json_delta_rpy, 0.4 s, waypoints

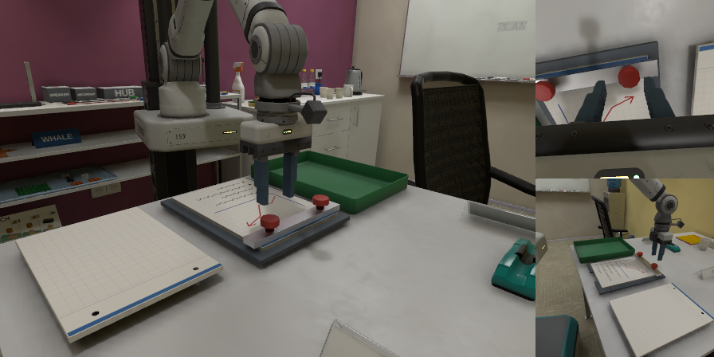R 715 -25 108, 1 0 -100, 19 -98 0, 46. Base. Camera 1188 -293 318, -83 45 -32, 47 88 1

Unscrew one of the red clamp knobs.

{"arm": {"position": {"x": -5.9, "y": -7.2, "z": -15.1}, "rotation": {"roll": 0.0, "pitch": -0.1, "yaw": 0.2}}, "base": {"forward": 0.2, "left": 0.0, "turn_left": 0.0}}
